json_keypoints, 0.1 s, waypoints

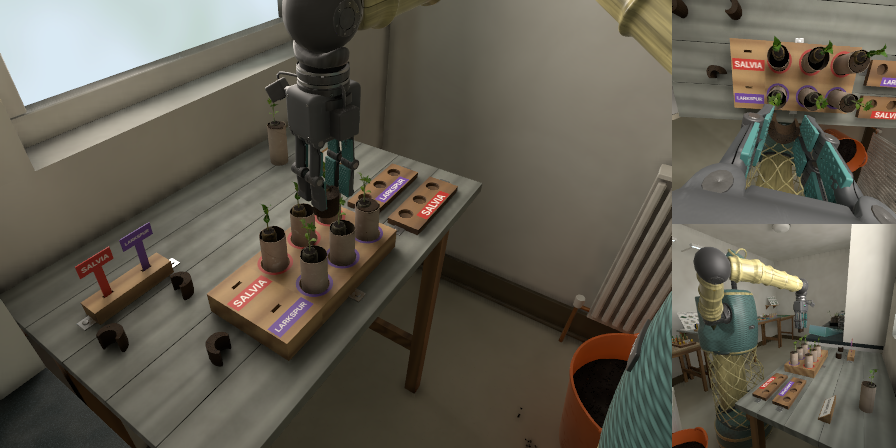R 612 17 1084, 0 -1 -100, -18 -98 1, 37. Camera 258 434 1451, 49 -61 -62, -78 -62 0
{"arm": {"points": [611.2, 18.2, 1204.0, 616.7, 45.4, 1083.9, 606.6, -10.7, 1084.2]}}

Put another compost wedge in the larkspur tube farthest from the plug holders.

{"arm": {"points": [607.9, 31.8, 1154.5, 607.7, 59.9, 1034.6, 609.2, 4.5, 1034.4]}}
